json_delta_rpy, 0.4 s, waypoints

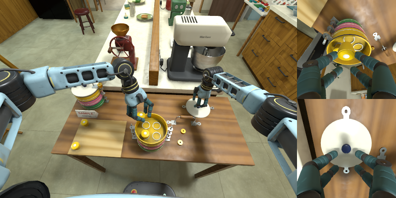R 595 -263 62, 0 0 -100, -100 -2 0, 36, tips 18 -26 131, 19 26 131, -19 26 131, -19 -26 131. L 401 44 202, -30 -32 -90, 73 -68 0, 32, tips 19 24 131, 19 -25 132, -19 -16 129, -19 16 129. Base. Head 4 53. Camera 130 4 683, 60 4 -80, 6 -100 0

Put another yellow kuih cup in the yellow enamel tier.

{"right": {"position": {"x": -0.1, "y": 0.2, "z": 0.1}, "index": {"index_x": 0.0, "index_y": -0.1, "index_z": 0.3}, "middle": {"middle_x": 0.0, "middle_y": 0.1, "middle_z": -0.1}, "ring": {"ring_x": 0.0, "ring_y": -0.1, "ring_z": 0.4}}, "left": {"position": {"x": -7.7, "y": -22.0, "z": -10.3}, "rotation": {"roll": -0.3, "pitch": -0.3, "yaw": -0.7}, "grip": 0.16, "thumb": {"thumb_x": 0.0, "thumb_y": -5.6, "thumb_z": -2.0}, "index": {"index_x": 0.0, "index_y": 10.0, "index_z": -2.8}, "middle": {"middle_x": 0.0, "middle_y": 0.3, "middle_z": -0.1}, "ring": {"ring_x": 0.0, "ring_y": -0.3, "ring_z": -0.1}}, "head": {"pan": -0.1, "tilt": -0.1}}
